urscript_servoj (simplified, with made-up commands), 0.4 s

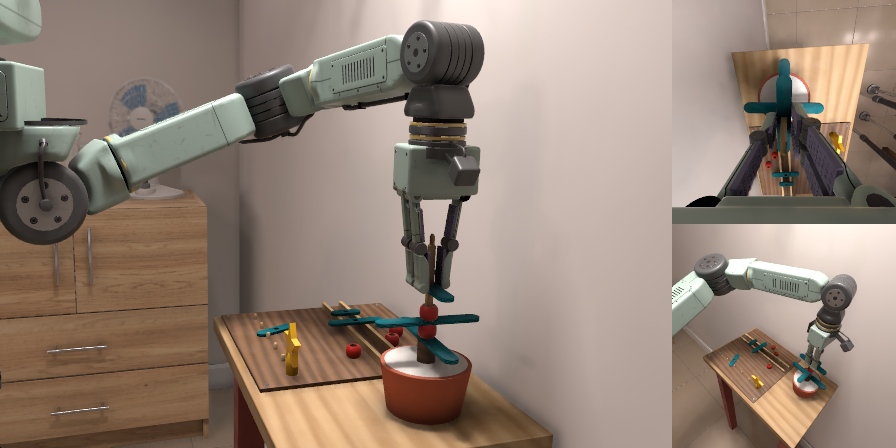R joints -18 112 83 89 69 97 16, 687 -261 161, 0 0 -100, -100 -1 0, 18. Torso joints 582. Base. Camera 392 -959 353, 25 95 -18, 97 -25 3
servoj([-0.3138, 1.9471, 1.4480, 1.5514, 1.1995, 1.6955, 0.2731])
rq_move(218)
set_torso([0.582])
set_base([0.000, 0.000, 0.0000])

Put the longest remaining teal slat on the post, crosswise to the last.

servoj([-0.3201, 1.9233, 1.4691, 1.5805, 1.2215, 1.6656, 0.2624])
rq_move(183)
set_base([0.000, 0.000, -0.0001])
